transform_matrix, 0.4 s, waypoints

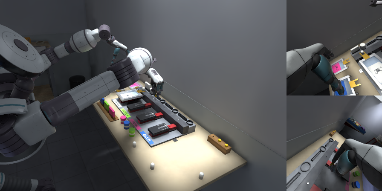R 879 21 1019, 1 -2 -100, 13 -99 2, 2, tips 22 41 153, 25 72 155, 9 55 78. L 823 433 1124, 0 0 -100, -100 0 0, 119, tips 22 14 152, 30 -130 154, 6 -130 154. Base. Camera 189 -933 1616, 47 75 -46, 86 -51 4
right matrix: 0.992 0.126 0.013 0.879 0.126 -0.992 -0.021 0.021 0.010 0.022 -1.000 1.019; gripper: 0.002; thumb: 0.022 0.041 0.153; index: 0.025 0.072 0.155; middle: 0.009 0.055 0.078
left matrix: -0.001 -1.000 0.004 0.823 -1.000 0.001 0.000 0.433 0.000 -0.004 -1.000 1.124; gripper: 0.119; thumb: 0.022 0.014 0.152; index: 0.030 -0.130 0.154; middle: 0.006 -0.130 0.154
base: 0.000 0.000 0.000

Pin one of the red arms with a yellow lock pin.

right matrix: 1.000 -0.003 0.006 0.855 -0.003 -1.000 -0.010 0.091 0.006 0.010 -1.000 0.981; gripper: 0.000; thumb: 0.022 0.048 0.152; index: 0.025 0.064 0.153
left matrix: 0.000 -1.000 0.000 0.824 -1.000 0.000 0.000 0.433 0.000 0.000 -1.000 1.124
